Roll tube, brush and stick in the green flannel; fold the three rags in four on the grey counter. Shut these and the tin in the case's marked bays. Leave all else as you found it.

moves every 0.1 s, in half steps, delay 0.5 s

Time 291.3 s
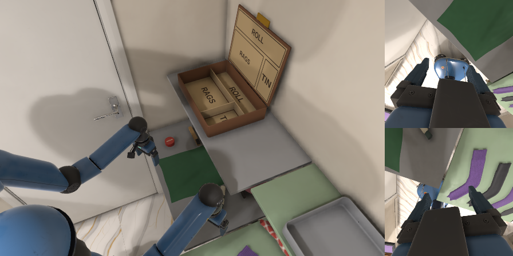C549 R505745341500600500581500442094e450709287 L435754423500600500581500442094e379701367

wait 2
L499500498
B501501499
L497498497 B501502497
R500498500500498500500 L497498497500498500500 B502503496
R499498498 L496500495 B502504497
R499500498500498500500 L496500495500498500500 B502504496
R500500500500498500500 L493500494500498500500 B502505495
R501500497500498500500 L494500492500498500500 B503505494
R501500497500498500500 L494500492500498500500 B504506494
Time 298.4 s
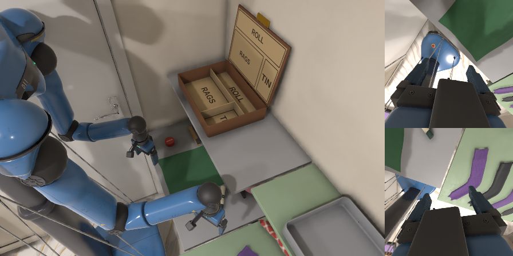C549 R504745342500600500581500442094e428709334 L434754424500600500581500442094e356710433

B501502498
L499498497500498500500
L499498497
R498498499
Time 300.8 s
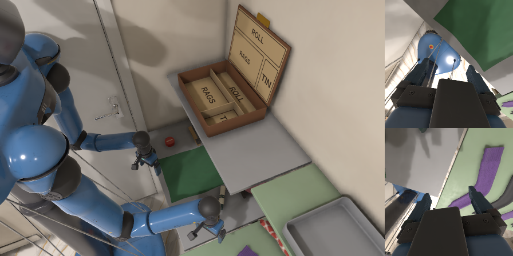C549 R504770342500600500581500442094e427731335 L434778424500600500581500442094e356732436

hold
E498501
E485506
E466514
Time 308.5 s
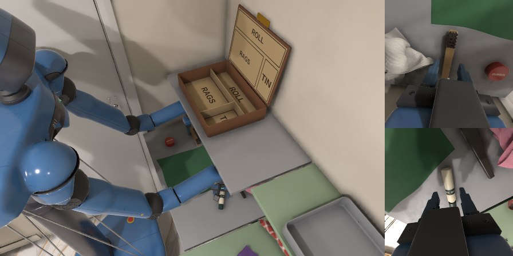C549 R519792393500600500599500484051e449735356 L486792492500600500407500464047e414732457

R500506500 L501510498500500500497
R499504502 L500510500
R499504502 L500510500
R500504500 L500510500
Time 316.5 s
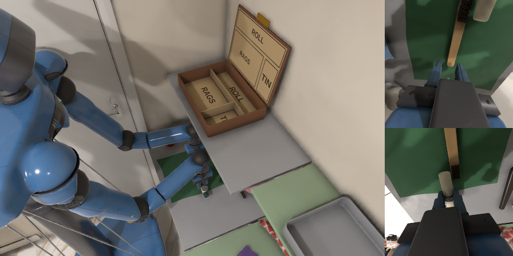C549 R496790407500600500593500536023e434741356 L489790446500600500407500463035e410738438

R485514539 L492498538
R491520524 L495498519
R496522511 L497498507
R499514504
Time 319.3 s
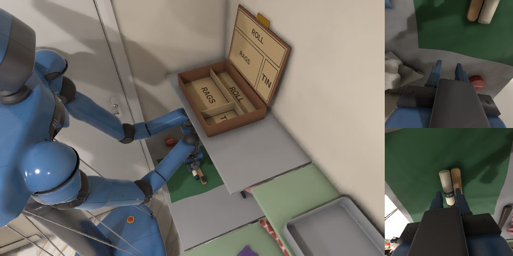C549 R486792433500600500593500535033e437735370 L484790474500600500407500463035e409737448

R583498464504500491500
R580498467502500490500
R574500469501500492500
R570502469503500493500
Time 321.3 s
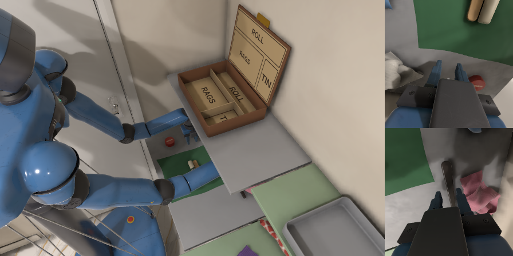C549 R539792410519598508591479535036e460725365 L484790474500600500407500463035e409737448

R495514524499500502500
R498516516499500502497
R498514510499500502500
R498512506
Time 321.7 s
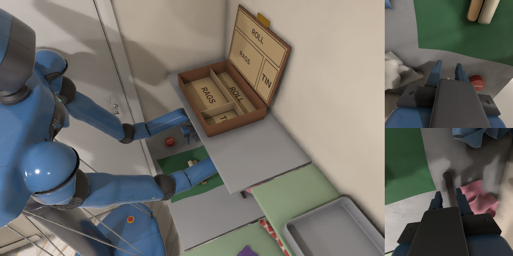C549 R538793416519598507591480535036e461722369 L484790474500600500407500463035e409737448

R499508502
hold
hold
hold
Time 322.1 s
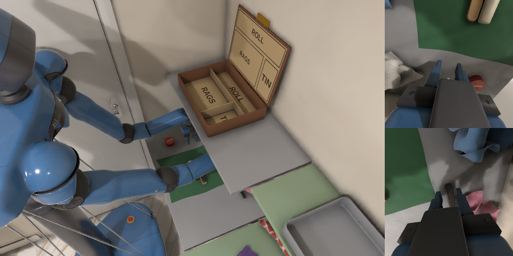C549 R537796422517598506592482535036e464716374 L484790474500600500407500463035e409737448

hold
hold
hold
R500500500500500500495
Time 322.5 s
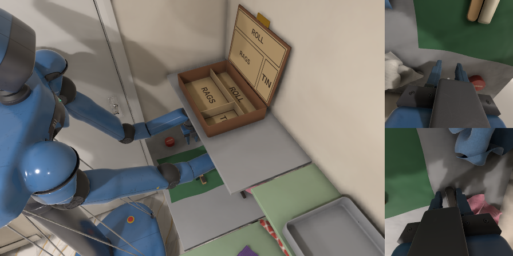C549 R536798423517598506592483535036e465714375 L484790474500600500407500463035e409737448

hold
R500498500500500500495
hold
R498500499500500500495
hold
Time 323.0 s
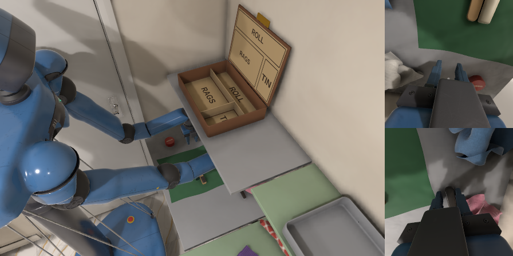C549 R536798422517598506592483535028e465714375 L484790474500600500407500463035e409737448

R500498500500500500495
R500498500
R500498500500500500504
hold
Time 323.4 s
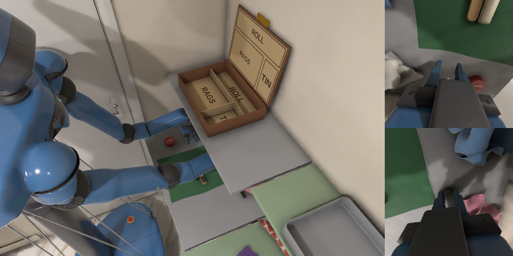C549 R536798422516598506592483535024e466714375 L484790474500600500407500463035e409737448

hold
hold
R495482502 L499498504
R488466504503500499500 L497498507500502500500
R476468508 L495498513
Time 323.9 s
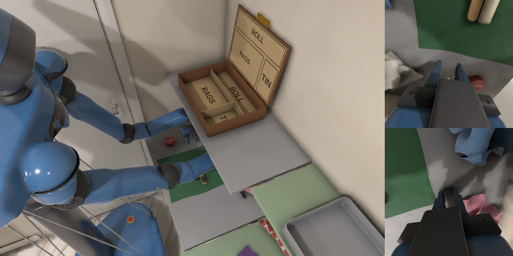C549 R536798422516598506592483535023e465714375 L484790474500600500407500463035e409737448

R466476517 L496498516
R458482531 L497500518
R454488542 L497500518
R450490551 L497500518
R445492558 L497500518
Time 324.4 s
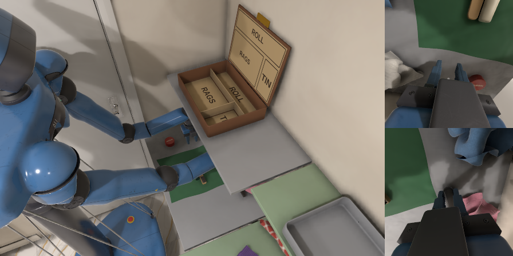C549 R535795423517598507592482535023e462718373 L484790475500600500407500464035e409737448

R441492559499500502500 L497498518
R439492558 L498498516
R440494554 L501498513
R439498547 L502498511
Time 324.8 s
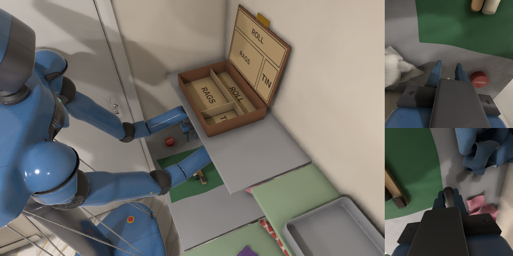C549 R527790429517598507592482535023e456723374 L483790479500600500407500464035e409737450

R436500537499500502500 L501500509
R433500530 L501500509
R426500525 L502500507
R424504518499500502500 L502498505
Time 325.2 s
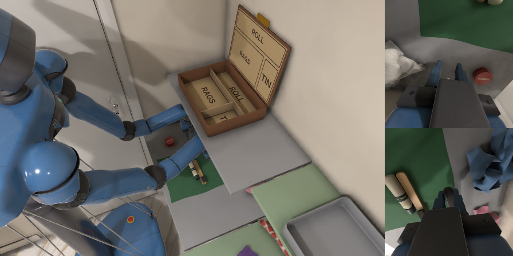C549 R514789442516598506592483535023e450723380 L483790483500600500407500464035e409736451

R440506511 L500498504
R458508503 L501498503
R477516498499500502500 L502500501
R489522496
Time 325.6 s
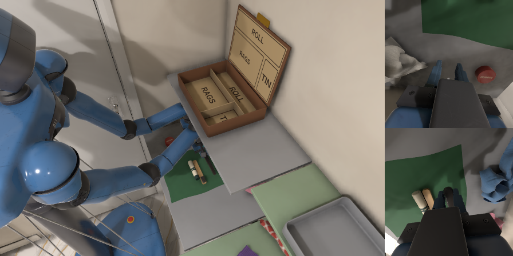C549 R500789451516599506592483535023e444724383 L483790485500600500407500464035e410735453

R496514499
R498504499
hold
hold
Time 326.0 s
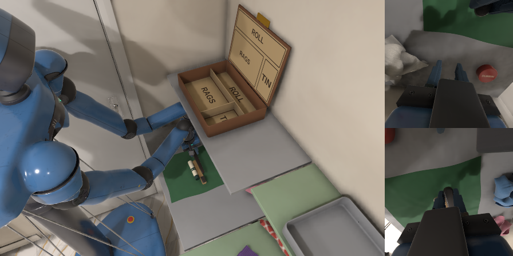C549 R487790453515599506592484535023e437728382 L483790486500600500407500464035e411735453

hold
R500502500
R500506500
R500508500
R500508500502498501500
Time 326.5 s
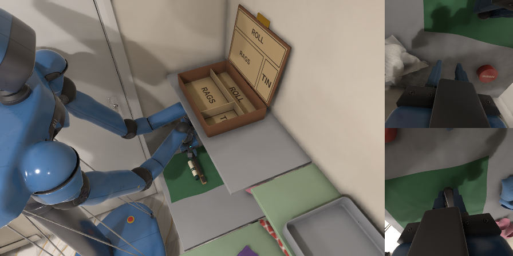C549 R485793453514599505592485535023e436729381 L484790486500600500407500464035e411735453

hold
R499502497500500500500
hold
hold
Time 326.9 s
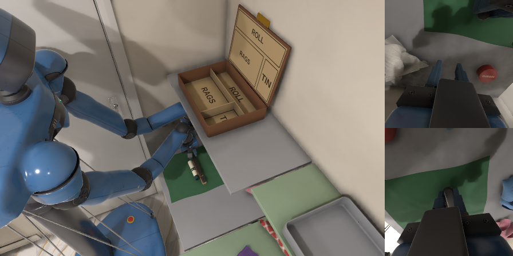C549 R485794453514599505592485535023e436729381 L484790486500600500407500464035e411735453

R500498500500500500510
R500498500500500500508
hold
hold
hold
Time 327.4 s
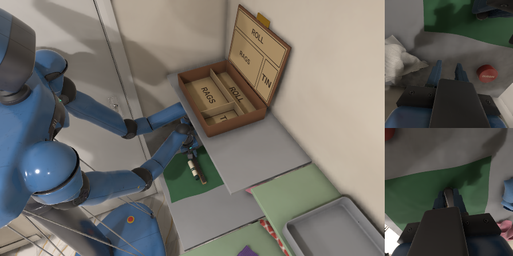C549 R485795453514599506592485536023e436729381 L484790486500600500407500464035e411735453

hold
hold
hold
hold
R499480497 L501500498
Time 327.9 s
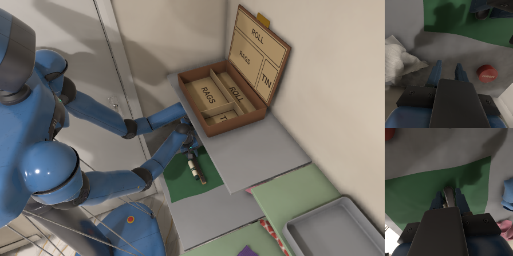C549 R485795453514599506592485536032e436729381 L484790486500600500407500464035e411735453

R500464496497500501500 L501500496499500502497
R507474488497500503500 L508498490
R521490478498500506497 L515500482
R541498467498500506500 L524502473
R557500458499500504500 L528502466500498500497
R566500451499500504500 L535502460
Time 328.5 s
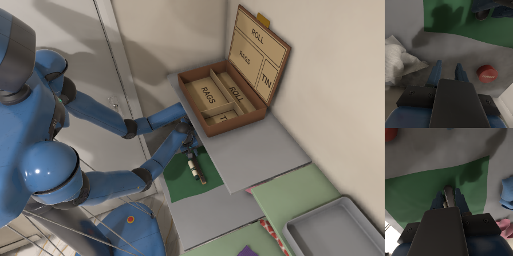C549 R485792453514599506592485536031e436729381 L484790486500600500407500464035e411735453

R572500448498500506500 L536502456
R569500450498500506500 L537502454
R564502452499500504500 L539504455
R561506453498500506500 L540508451
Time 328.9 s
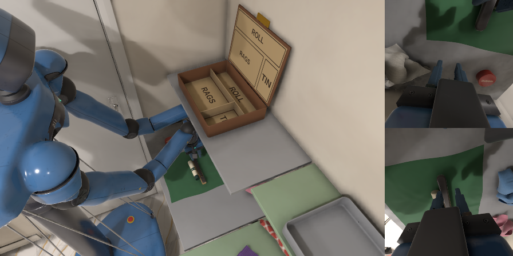C549 R491790447511599504593489536031e439729379 L488790481499600500407499464029e413734452

R557512452498500506500 L543510450
R547516462499500504500 L536514458
R533520476497500503500 L526516472
R519520490497500503500 L517520485
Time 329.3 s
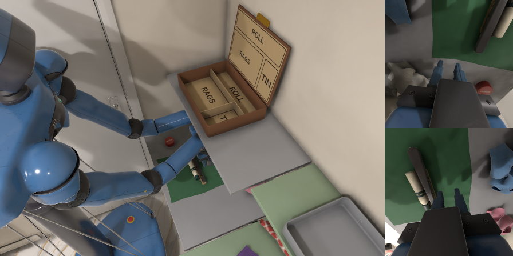C549 R506790436506600503593493536028e447727376 L496791472499600500407499463029e419731450

R506520496499502504500 L508520495
R501512498 L501512498
R500502500500500500500
R498500499
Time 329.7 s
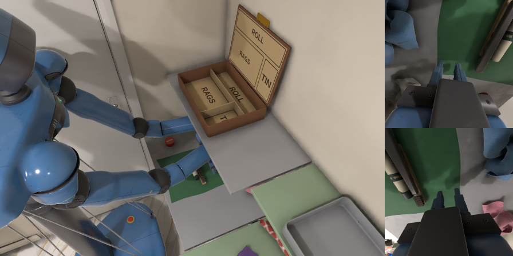C549 R518794427502600501593497536028e455723375 L504794462499600500407499463029e426726446

hold
L500502500
R498506499 L502508501501502498500
R498512499 L504510501
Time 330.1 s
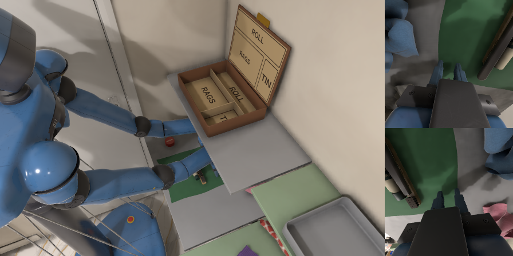C549 R520797426500600500593500536028e460718376 L506797461499600500407499463029e429724446

R498508499 L502508501
R500502500
hold
hold
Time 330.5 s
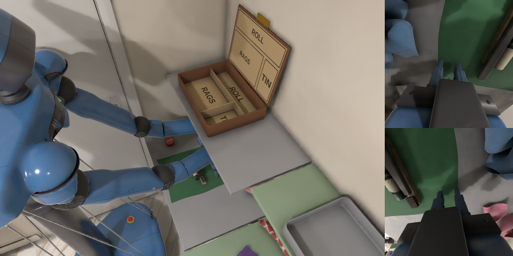C549 R520797426500600500593500536028e460718376 L506798461500600500407500464029e429724446

hold
R500502500
R500506500 L501502498
R500508500 L501504498
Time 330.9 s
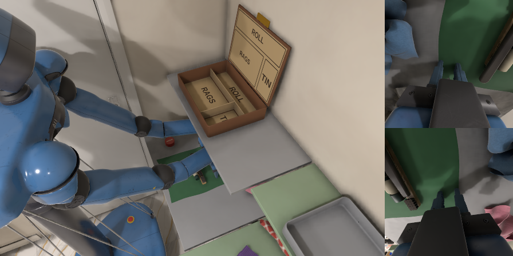C549 R519799426500600500593500536028e460718377 L506799461500600500407500464029e430723446

R498512499500500500495 L500502500500500500495
hold
R499510497499500502494 L500504500
L502506501
L500506500500500500497
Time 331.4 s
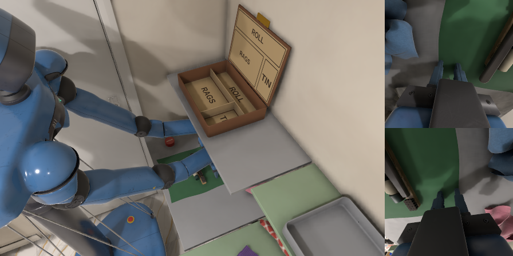C549 R519799426500600500593500536028e460717377 L506799461500600500407500464029e430723446

L500506500500500500490
R498510499500500500497 L500508500500500500497
L500508500499500502505
L499506502
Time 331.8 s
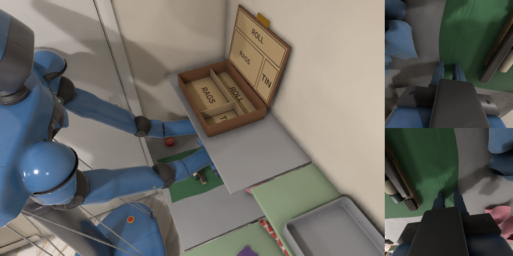C549 R519799426500600500593500536022e461716377 L506799461501600500407501464025e430723446

hold
R499508497 L500506500500500500500
hold
R499508497499500502496 L500508500500500500496
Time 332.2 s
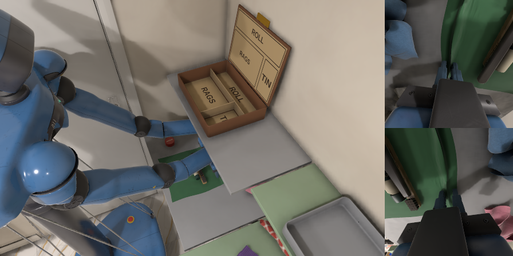C549 R519799426501600500593499536019e461717377 L506799461501600500407501464015e430723446

L500506500
R498510499500500500496 L500506500500500500495
hold
hold
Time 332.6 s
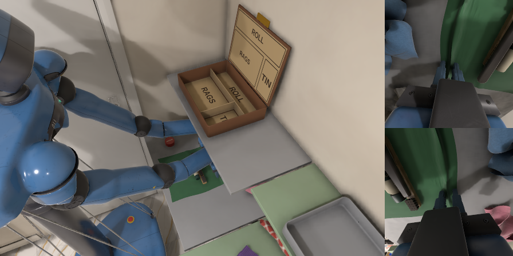C549 R519799426501600500593499536019e460717377 L506799461501600500407501464019e430723446

R499508497
R499510497499500502495 L500506500499500502497
hold
hold
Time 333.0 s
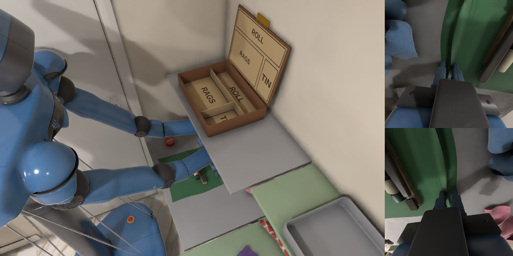C549 R519799426501600500593499536016e461717377 L506799461501600500407501464015e430723446

hold
hold
hold
R499508497499500502497 L500506500500500500497
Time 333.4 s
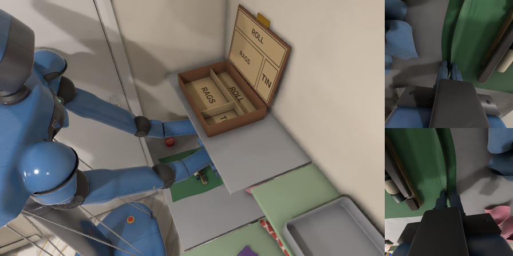C549 R519799426500600500593500536015e461717377 L506799461501600500407501464012e430723446

L500506500500500500505
hold
hold
R496508499498500499497 L498506499499500502505
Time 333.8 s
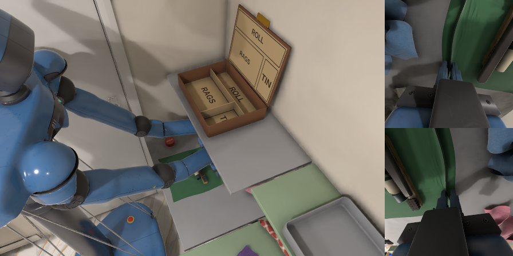C549 R520799426500600500593499536011e461717377 L507799461501600500407501464012e430723446

hold
L499506502500500500490
R499508497
R499510497
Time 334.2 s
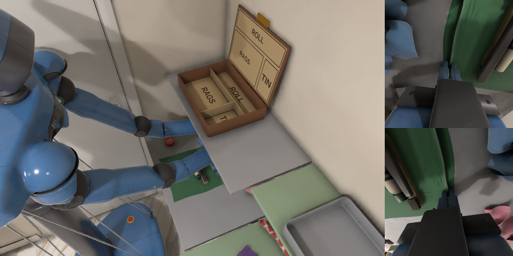C549 R520799426500600500593500536006e461716377 L507799461501600500407501464007e430723446

L500508500
hold
hold
hold
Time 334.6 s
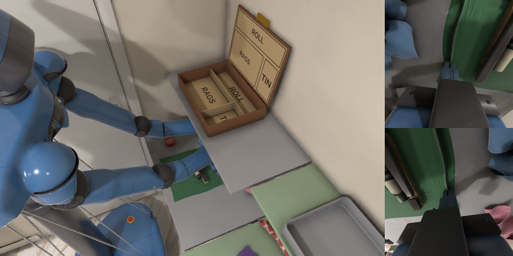C549 R519799426501600500593499536002e460717377 L506799461501600500407501464002e430723446

hold
L499506502
hold
hold
L500508500
hold
hold
L499506502
R499512497
hold
R499510497 L500508500
hold
hold
L499506502
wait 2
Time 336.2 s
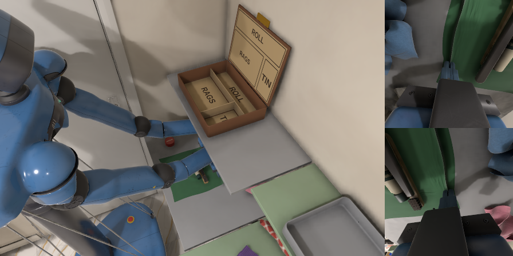C549 R519799426501600500593499536002e461717377 L506799461501600500407501464002e429723446

hold
hold
L500508500
hold
hold
L499506502
hold
R499512497
L500508500
R499510497
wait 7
R499512497
hold
R499510497
hold
hold
hold
hold
R499512497
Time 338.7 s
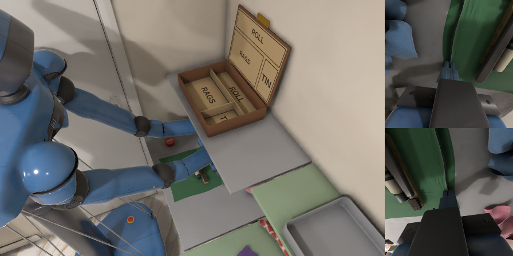C549 R519799426501600500593499536002e461717377 L506799461501600500407501464002e430723446

hold
R499510497
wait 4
R499512497
hold
hold
R497504497501500498500 L498498499501500498500
R495494496501500496500 L494490498501500496500
R491482496503500493500 L491480496503500493500
R487472495504500489500 L487472495504500489500
R482470491506500485500 L481470493506500485500
R481470493507500481500 L479470492507500483500
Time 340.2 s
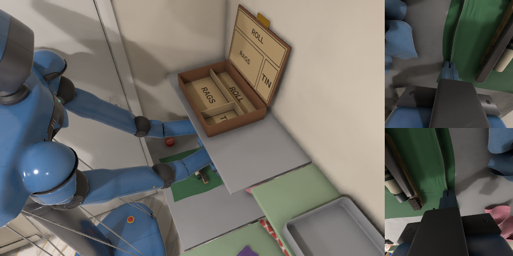C549 R519799426501600500593499536002e461717377 L506799461501600500407501464002e430723446

R479474492507500481500 L479474494507500481500
R478478491507500481500 L479478494507500481500
R478484491508500479500 L478484491508500479500
R478488491508500479500 L476488491508500479500
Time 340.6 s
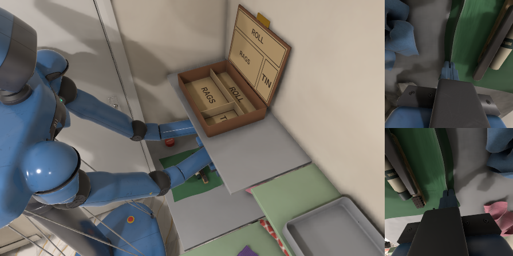C549 R518796425506600502593493536002e454725372 L505796460507600502407507464002e422730444

R474490490508500479500 L474490490508500479500
R474492490508500479500 L474492490508500479500
R472494489508500479500 L474494490509500478500
R474496490509500478500 L474496490509500478500
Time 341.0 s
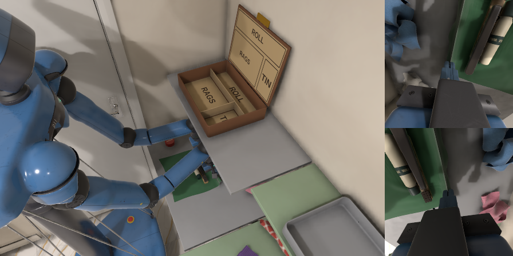C549 R513790423520598508591478535002e442735365 L500789458520598508409522465002e409738441

R474500490509500478500 L474500490509500478500
R472502489508500479500 L474502490508498479500
R472506489508500479500 L474506490508500479500
R474510490508500479500 L474512490508500479500
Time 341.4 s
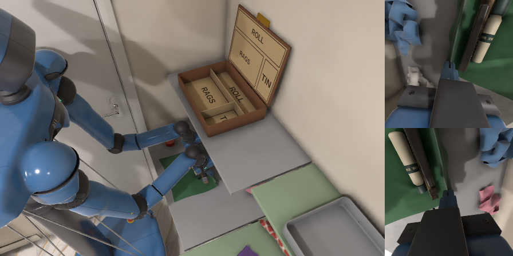C549 R508788421535593514586462533002e431741357 L494787456535593513414538467002e395743438

R476514491508500479500 L474514490509500478500
R476514491508500479500 L476512491508500479500
R478514491507500481500 L478512491507500483500
R482512491506500485500 L481514493506500485500
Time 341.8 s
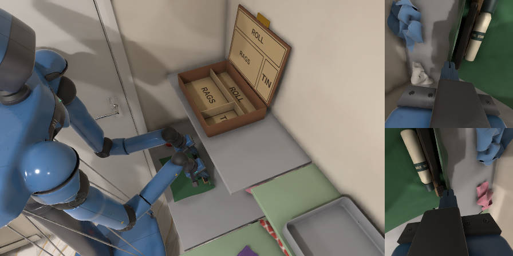C549 R502787419550584520579446530002e420746348 L489787454550584519421554469002e380747435

R487510495504500491500 L487512495504500489500
R493508497503500493500 L493508497503500493500
L496504499
R498502499
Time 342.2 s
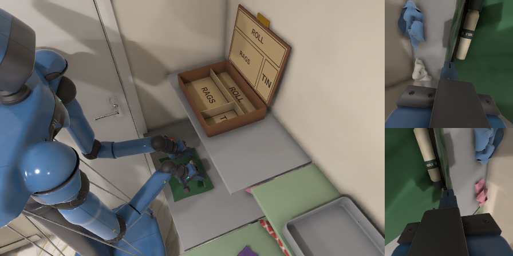C549 R496790417562574525569433527002e411747338 L483789452563574524431567473002e366747434

hold
hold
hold
hold
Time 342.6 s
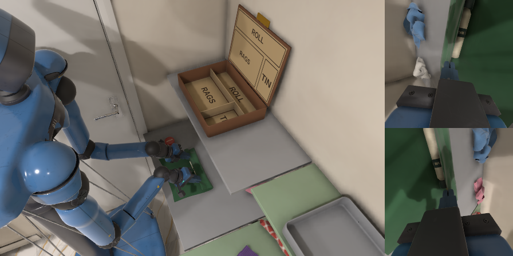C549 R493792415569568527563426524002e408747334 L480792450569568527437574475002e360747434

hold
hold
hold
hold
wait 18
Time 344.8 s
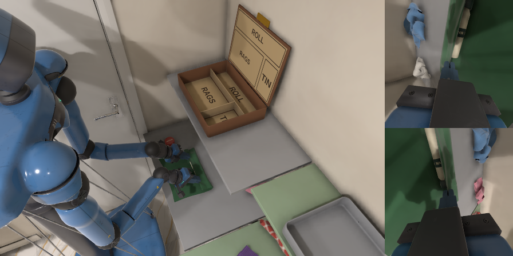C549 R493792415569567527563426524002e408747333 L480792450569568527437574476002e360747434

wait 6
R496500499501500496500 L496502500502500494500
R493502497503500493500 L492504499504500491500
R491504496504500491500 L489506496504500491500
R491504496502500490500 L489506496504500491500
hold
R498500499501500498500
L500500500
hold
